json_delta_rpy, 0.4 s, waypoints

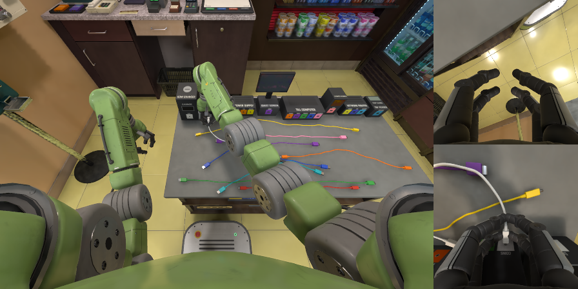R 626 44 42, -6 0 -100, -3 100 0, 0, tips 18 -4 147, 18 5 147, -18 10 146, -18 -11 146. L 451 312 80, -2 -3 -100, -87 50 0, 21, tips 18 18 147, 18 -18 146, -18 -18 147, -18 18 147. Base. Head 0 58. Camera 102 1 660, 53 0 -85, 0 -100 0

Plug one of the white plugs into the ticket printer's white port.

{"right": {"position": {"x": 10.1, "y": 0.3, "z": 2.4}, "rotation": {"roll": 0.0, "pitch": -0.2, "yaw": 0.1}, "thumb": {"thumb_x": 0.0, "thumb_y": 31.8, "thumb_z": -22.7}, "index": {"index_x": 0.0, "index_y": -42.3, "index_z": -34.4}, "middle": {"middle_x": 0.0, "middle_y": -41.7, "middle_z": -30.4}, "ring": {"ring_x": 0.0, "ring_y": 43.0, "ring_z": -31.1}}, "left": {"position": {"x": 0.3, "y": 0.0, "z": -0.2}, "rotation": {"roll": 0.1, "pitch": 0.0, "yaw": 0.0}, "thumb": {"thumb_x": 0.0, "thumb_y": 0.6, "thumb_z": -0.4}, "index": {"index_x": 0.0, "index_y": -0.3, "index_z": 0.1}, "middle": {"middle_x": 0.0, "middle_y": -0.3, "middle_z": 0.1}, "ring": {"ring_x": 0.0, "ring_y": 0.3, "ring_z": 0.1}}, "base": {"forward": 0.0, "left": -0.2, "turn_left": 0.0}, "head": {"pan": -0.2, "tilt": -0.1}}
